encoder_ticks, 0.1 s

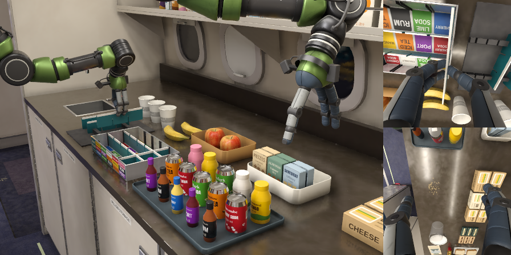R joints 46 72 12 -30 -112 -51, 501 -733 305, 0 0 -100, 100 0 0, 126, tips 0 -75 146, 12 74 147, -12 74 147. L joints -16 20 80 -38 -102 -90, 582 138 132, 0 -4 -100, 15 99 -4, 0, tips 0 6 144, 12 -7 146, -12 -7 146. Torso joints 836. Base. Camera -191 -1174 579, 62 72 -32, 76 -65 -1
2575,2872,2187,1708,776,1470,126,0,-75,146,12,74,147,-12,74,147,1864,2278,2953,1612,889,1023,0,0,6,144,12,-7,146,-12,-7,146,836,0,0,2048

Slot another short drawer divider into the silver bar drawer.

2575,2872,2186,1708,776,1470,126,0,-75,146,12,74,147,-12,74,147,1782,2285,2945,1637,843,1097,0,0,-19,127,12,15,134,-12,15,134,836,0,0,2048
